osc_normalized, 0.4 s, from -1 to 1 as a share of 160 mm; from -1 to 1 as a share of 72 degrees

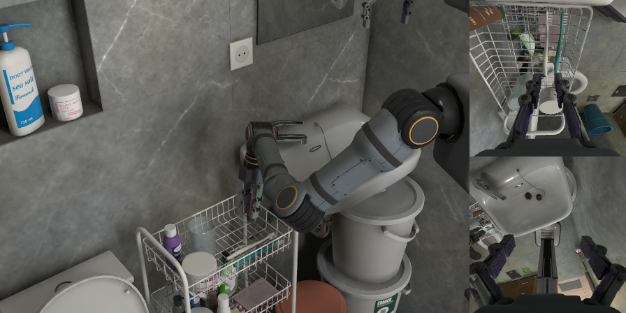R 607 13 1316, 0 0 -100, 0 -100 0, 106. L 405 472 900, -11 16 -98, -89 -45 2, 24. Camera -830 784 1874, 83 -18 -53, -23 -97 -3

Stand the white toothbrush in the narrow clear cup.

[-0.002, -0.003, 0.001, 0.000, 0.000, 0.000, -1.00, 0.005, -0.006, -0.097, 0.017, 0.001, -0.027, 0.55]
